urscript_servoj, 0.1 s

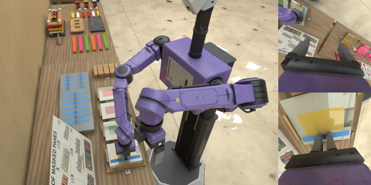R joints 77 -5 82 61 -71 -93 23, 493 104 16, 0 0 -100, -96 29 0, 18. L joints 155 35 30 76 -2 -117 54, 520 334 423, 0 0 -100, 0 100 0, 94. Torso joints 805. Base. Camera 765 673 1054, -38 -63 -68, -87 49 2
servoj([1.3364, -0.0937, 1.4391, 1.0727, -1.2397, -1.6294, 0.4040]) # right
rq_move(208) # right
servoj([2.7129, 0.6136, 0.5285, 1.3218, -0.0416, -2.0431, 0.9473]) # left
rq_move(0) # left
set_torso([0.805])
set_base([0.000, 0.000, 0.0000])

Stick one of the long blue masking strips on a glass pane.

servoj([1.3474, -0.0839, 1.4415, 1.0920, -1.2301, -1.6380, 0.4148]) # right
set_base([0.000, 0.000, -0.0002])
